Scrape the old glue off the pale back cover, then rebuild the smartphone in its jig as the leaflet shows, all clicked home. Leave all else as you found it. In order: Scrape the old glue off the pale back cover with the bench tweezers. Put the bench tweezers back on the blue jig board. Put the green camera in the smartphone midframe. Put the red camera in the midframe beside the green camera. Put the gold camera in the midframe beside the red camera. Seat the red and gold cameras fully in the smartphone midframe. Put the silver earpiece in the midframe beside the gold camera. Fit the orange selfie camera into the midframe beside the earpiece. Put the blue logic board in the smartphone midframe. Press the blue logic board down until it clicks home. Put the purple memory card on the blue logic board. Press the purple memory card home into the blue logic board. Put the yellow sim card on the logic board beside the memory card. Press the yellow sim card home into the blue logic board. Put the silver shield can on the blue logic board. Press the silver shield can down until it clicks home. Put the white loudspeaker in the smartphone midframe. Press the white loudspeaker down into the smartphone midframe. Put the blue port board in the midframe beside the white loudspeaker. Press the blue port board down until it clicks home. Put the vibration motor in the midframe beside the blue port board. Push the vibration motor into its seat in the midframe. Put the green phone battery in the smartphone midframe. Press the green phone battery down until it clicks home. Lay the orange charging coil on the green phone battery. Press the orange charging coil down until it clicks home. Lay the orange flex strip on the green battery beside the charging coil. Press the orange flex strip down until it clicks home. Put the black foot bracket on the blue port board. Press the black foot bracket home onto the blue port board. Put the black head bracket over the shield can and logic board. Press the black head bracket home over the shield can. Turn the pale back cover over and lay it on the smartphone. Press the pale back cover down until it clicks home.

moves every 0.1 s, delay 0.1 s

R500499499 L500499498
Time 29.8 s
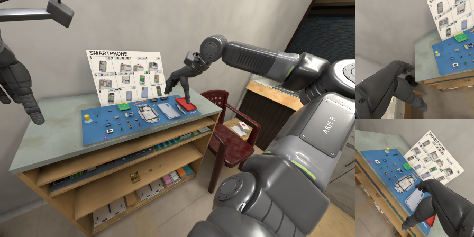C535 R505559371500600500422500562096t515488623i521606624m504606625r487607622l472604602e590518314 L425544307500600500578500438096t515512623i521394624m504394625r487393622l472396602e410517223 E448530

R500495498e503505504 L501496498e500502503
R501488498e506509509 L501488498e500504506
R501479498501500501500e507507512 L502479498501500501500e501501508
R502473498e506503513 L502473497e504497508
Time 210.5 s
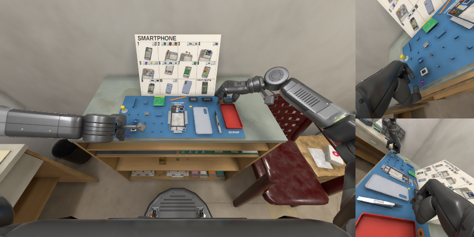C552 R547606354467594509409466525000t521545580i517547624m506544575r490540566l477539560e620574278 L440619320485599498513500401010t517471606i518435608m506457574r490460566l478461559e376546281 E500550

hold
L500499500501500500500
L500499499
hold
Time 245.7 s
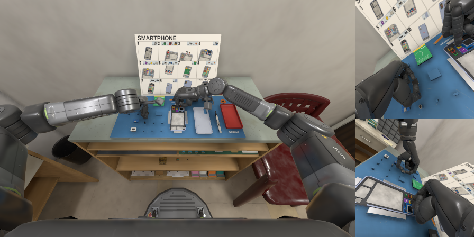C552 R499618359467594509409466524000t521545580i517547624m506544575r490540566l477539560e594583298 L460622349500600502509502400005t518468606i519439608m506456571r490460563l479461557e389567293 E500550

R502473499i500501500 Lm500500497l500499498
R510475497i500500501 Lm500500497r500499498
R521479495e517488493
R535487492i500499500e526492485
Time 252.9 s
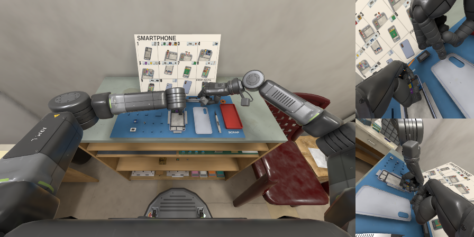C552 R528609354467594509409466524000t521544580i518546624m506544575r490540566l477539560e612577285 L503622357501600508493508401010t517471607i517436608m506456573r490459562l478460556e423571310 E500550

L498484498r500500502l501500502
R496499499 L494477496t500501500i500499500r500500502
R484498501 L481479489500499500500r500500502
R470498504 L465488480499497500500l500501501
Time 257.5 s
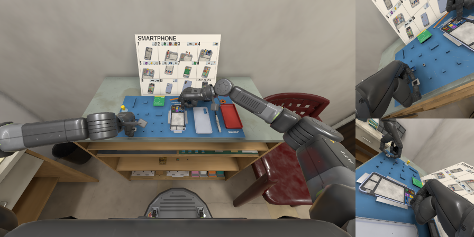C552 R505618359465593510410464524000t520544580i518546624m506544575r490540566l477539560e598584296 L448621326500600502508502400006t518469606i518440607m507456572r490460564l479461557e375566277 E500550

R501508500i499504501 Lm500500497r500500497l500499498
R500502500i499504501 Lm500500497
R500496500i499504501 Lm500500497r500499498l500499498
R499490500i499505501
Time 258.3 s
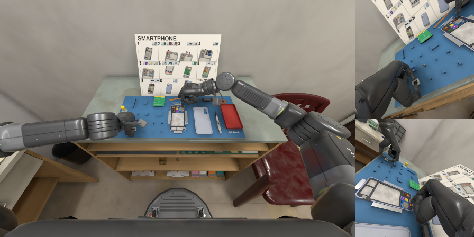C552 R506611358467594509409466524000t521544580i517548625m506544575r490540566l477539560e599579297 L448621326500600502508502400005t518468607i518440609m507456567r490459560l479460554e375565276 E500550

R545490491i500499500
R550496490
R543501491i500499500
R532503493500500500500e518497483
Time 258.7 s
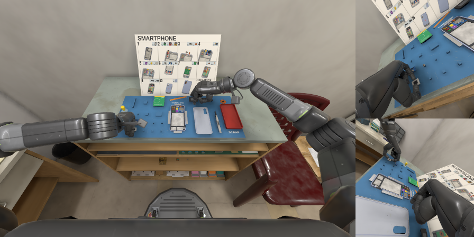C552 R522608355467594509409466524000t521545580i517548625m506544575r490540566l477539560e608577290 L448621326500600502508502400005t518468607i518440609m507456567r490459560l479460554e375565277 E500550

R516502497
hold
hold
hold
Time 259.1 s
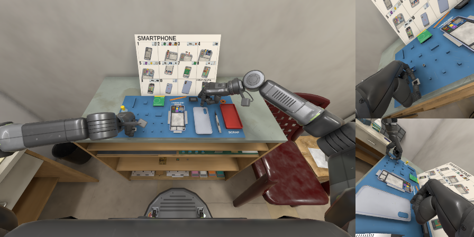C552 R528609354467594509409466524000t521545580i517548624m506544575r490540566l477539560e613577285 L448621326500600502508502400005t518468607i518440609m507456567r490459560l479460554e374565277 E500550

R500499499
hold
hold
L499500500
hold
hold
L500500499
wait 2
L502489499
L508478499499500500500
L526479501498500501500e520494530
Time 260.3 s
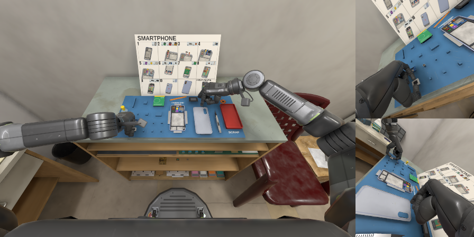C552 R528609354467594509409466524000t521545580i517548624m506544575r490540566l477539560e613577285 L448620326500600502508502400005t518468607i518440609m507456567r490459560l479460554e375565277 E500550

L545489502496500502500e538500548
L557497503495500503500e553505556
L560498503495500503500e559506552
L561499502495500503500e563505546
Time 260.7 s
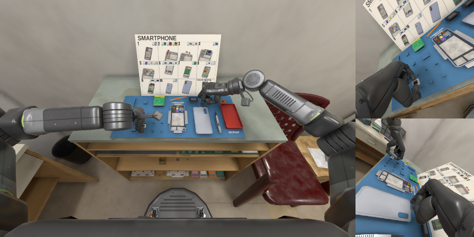C552 R528608354467594509409466524000t521545580i517548624m506544575r490540566l477539560e613576285 L463615326498600497508497400005t518468607i518440609m507456567r490459560l479460554e387565292 E500550

L559499502495500503500e563504538
L553500502495500502500e558503528
L543503501496500501500
L527506500
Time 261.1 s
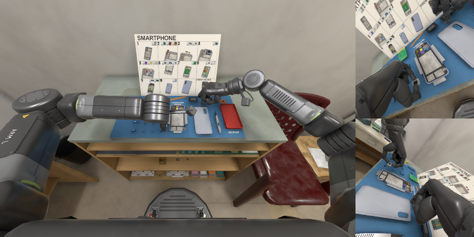C552 R528608354467594509409466524000t521545580i517548624m506544575r490540566l477539560e613576285 L486615327493599490508491401005t518468607i518440609m507456567r490459560l479460554e411566307 E500550

L512510499499500500500
L502513500
L499513500t499499499i501504497m500500499r499499499
L499508499
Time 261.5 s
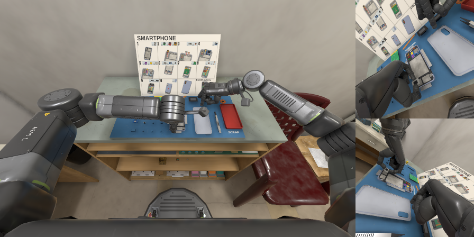C552 R528609354467594509409466524000t521545580i517548624m506544575r490540566l477539560e613576285 L493619327493599487509488401005t518468607i518440609m507456567r490459560l479460554e419569310 E500550

hold
hold
hold
hold
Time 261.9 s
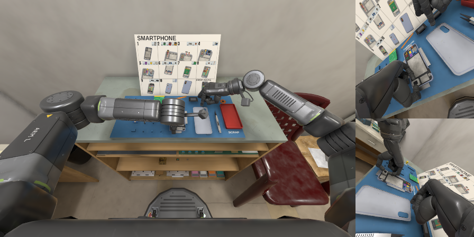C552 R528609354467594509409466524000t521545580i517548624m506544575r490540566l477539560e613576285 L493621327493599488508488401005t518469607i519440608m507456566r490458559l478460554e419570309 E500550

hold
L499500499
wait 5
L498498499
hold
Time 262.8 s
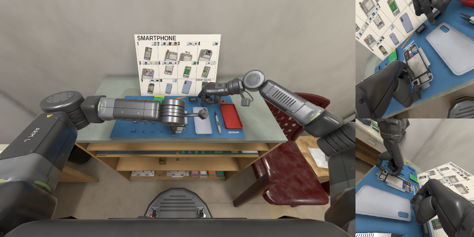C552 R528609354467594509409466524000t521545580i517548624m506544575r490540566l477539560e613576285 L493621327493599488508488401005t518469607i519440608m507456566r490458559l478460554e419570309 E500550

hold
hold
L498500500
hold
L498501500
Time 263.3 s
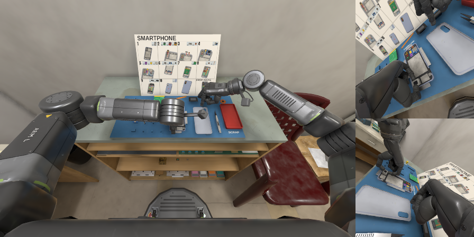C552 R528609354467594509409466524000t521545580i517548624m506544575r490540566l477539560e613576285 L493621328493599488508488401005t518469607i519440608m507456566r490458559l478460554e419570309 E500550

L498502499
Lt500498498i500503499
L499500499
L500499500
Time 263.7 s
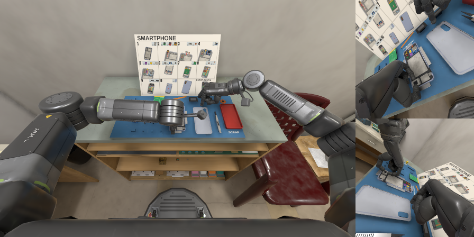C552 R528609354467594509409466524000t521545580i517548624m506544575r490540566l477539560e613576285 L492622328493599488508488401005t518469607i519440608m507456566r490458559l478460554e418571309 E500550

L501500501
L501500502
L501500502
hold
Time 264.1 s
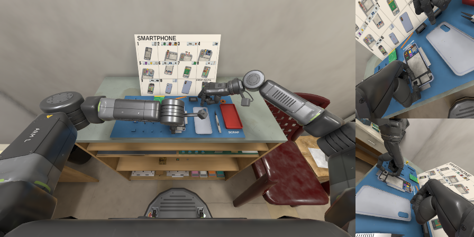C552 R528609354467594509409466524000t521545580i517548624m506544575r490540566l477539560e613576285 L493622328493599487508488401005t517469607i519440608m507456566r490458559l478460554e419571309 E500550

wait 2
L499499501t500498498i500502499
Lt500499500i500501500
L499500500t500501500i500499500
Lt500502500i500498500
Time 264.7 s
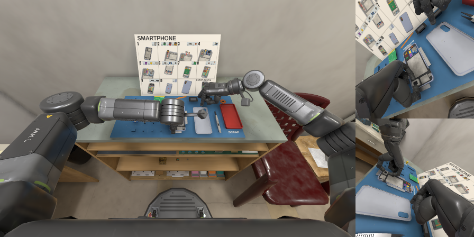C552 R528609354467594509409466524000t521545580i517548624m506544575r490540566l477539560e613577285 L493622328493599487508488401006t517469608i518441608m507456566r490458559l478460554e419571309 E500550

L499500500t500503500i500497500
Lt500503500i500497500
Li500497500
Lt500502500
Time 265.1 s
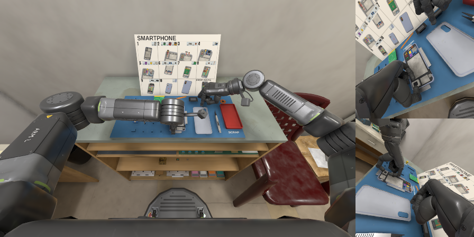C552 R528609354467594509409466524000t521545580i517548624m506544575r490540566l477539560e613577285 L493622329493599487508488401010t517472607i519438608m507456566r490458559l478460554e419571309 E500550

L499497499
L498486499
L495475500501502500500t500503500i499496500m500500501r500500501l500500501
L487477502501512499500i499494500m500500504r500500502l500500502e478483496
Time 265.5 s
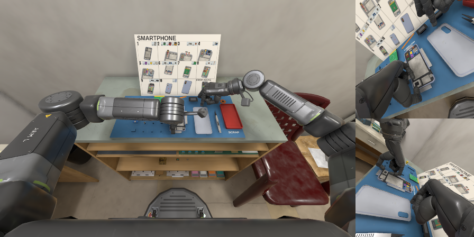C552 R528609354467594509409466524000t521545580i517548624m506544575r490540566l477539560e613576285 L492619328493599488508488401012t517474607i518436608m507456566r490458559l478460554e418570309 E500550

L478488504501523498500m500500506l500500503e458487486
L470496506501530497500m500500506r500500502e446490477
L467498507501533496500t500500499r500500502
L467499507501533496500m500500502r500500502l500500502
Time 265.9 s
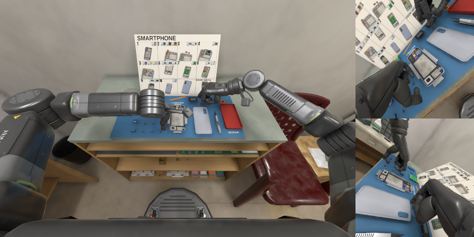C552 R528608354467594509409466524000t521545580i517548624m506544575r490540566l477539560e613576285 L484615331492599491477490403018t517476607i518430608m507457572r490458562l478460557e405565305 E500550

L467498507501533496500r500500502
L467499507501533496500r500500502
L467499508501533496500m500500501
L468499508501533496500r500501501l501501501
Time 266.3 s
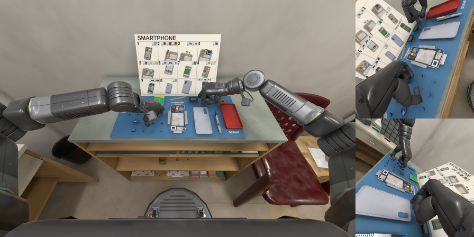C552 R528608354467594509409466524000t521545580i517548624m506544575r490540566l477539560e613576285 L471615334494600495437493423017t517476606i518430608m507457574r490458564l478460558e386562291 E500550

L468499508502533496500r500501501
L467499508502533496500
L467499508502532497500r500501501
L469499507501532497500
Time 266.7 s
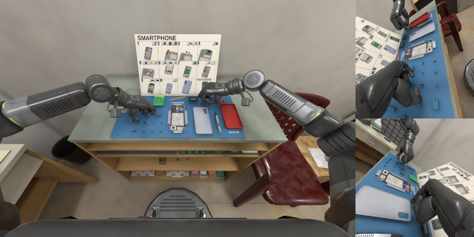C552 R528608354467594509409466524000t521545580i517548624m506544575r490540566l477539560e613576285 L459615338498600499409498458017t517476606i518430608m507457574r490459565l479461559e377561282 E500550

L473501506501530497500
L482507504501521498500e502504502
L490513501500511499500
L497511499500504500500
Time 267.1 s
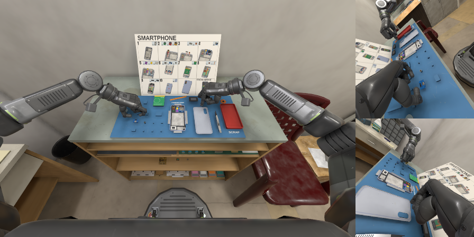C552 R528608354467594509409466524000t521545580i517548624m506544575r490540566l477539560e613576285 L450617340502600501400502490017t517476606i518430608m507457574r490460566l479461559e377563280 E500550

hold
hold
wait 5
L501499499
hold
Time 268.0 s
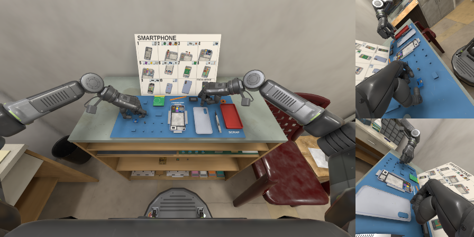C552 R528608354467594509409466524000t521545580i517548624m506544575r490540566l477539560e613576285 L449619340502600500400502492017t517476606i518430608m507457574r490460566l479461559e377564281 E500550

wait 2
R488499490
R476499481
R463499471
R458499467
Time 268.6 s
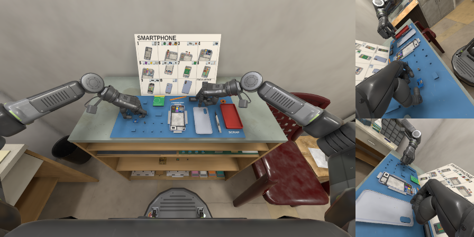C552 R524608351467594509409466524000t521545580i517548624m506544575r490540566l477539560e613577285 L449619340502600500400502492017t517476606i518430608m507457574r490460566l479461559e377564281 E500550

R453499464
R453499464e489498512
R456499466
R461501469
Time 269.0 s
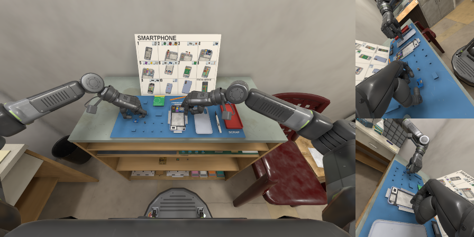C552 R507609338467594509409466524000t521545580i517548624m506544575r490540566l477539560e610577288 L449619340502600500400502492017t517476606i518430608m507457574r490460566l479461559e377564281 E500550

R473507478
R485515487
R495520495
R499520498
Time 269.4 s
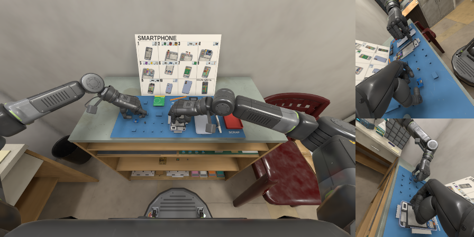C552 R495612329467594509409466524000t521545580i517548624m506544575r490540566l477539560e605579292 L449619340502600500400502492017t517476606i518430608m507457574r490460566l479461559e378564281 E500550

R501514500
R501509499
hold
R501502499
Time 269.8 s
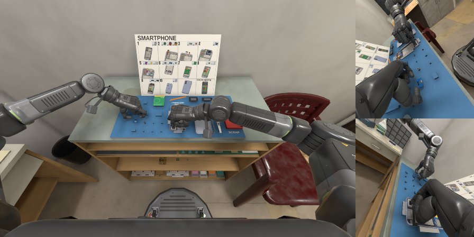C552 R494618329467594509409466524000t521545580i517547624m506544575r490540566l477539560e605582291 L449619340502600500400502492017t517476606i518430608m507457574r490460566l479461559e377564281 E500550

Ri500501500
hold
hold
R502502498i499502501
hold
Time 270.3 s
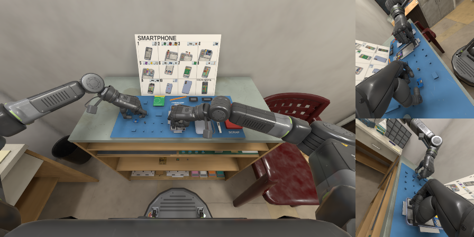C552 R494618329467594509409465524000t521544580i518547624m506544575r490540566l477539560e605582291 L449619340502600500400502492017t517476606i518430608m507457574r490460566l479461559e377564281 E500550

R503501498
hold
hold
R502500499
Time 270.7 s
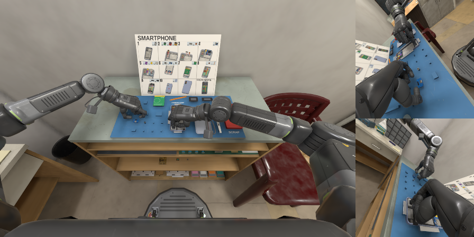C552 R495618329467594509409465524000t521544580i517549625m506544575r490540566l477539560e605582290 L449619340502600500400502492017t517476606i518430608m507457574r490460566l479461559e377564281 E500550

R502495499
R501489499
R500489499
R500493499i500501500
Ri500500501
